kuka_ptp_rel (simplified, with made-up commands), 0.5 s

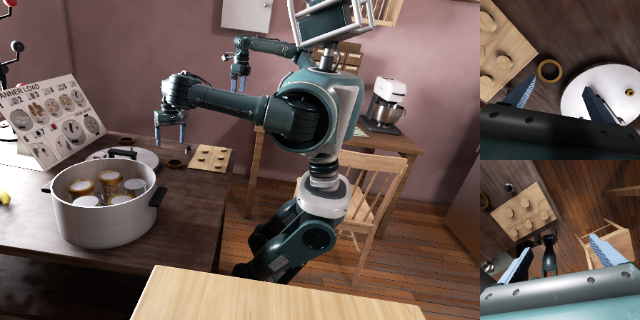R joints 129 63 -115 111 110 -95 45, 398 -299 287, -1 0 -100, 0 -100 0, 100. L joints 94 9 -106 66 -79 78 17, 540 30 122, -1 0 -100, 61 79 0, 84. Torso joints 400. Base. Camera -23 942 588, 26 -86 -44, -93 -34 12

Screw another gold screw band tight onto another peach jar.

R: PTP_REL {A1 0.00, A2 0.08, A3 -0.01, A4 0.02, A5 -0.03, A6 0.00, A7 -0.04}
L: PTP_REL {A1 -4.08, A2 -4.38, A3 -1.55, A4 -4.25, A5 -1.59, A6 -3.10, A7 8.46}
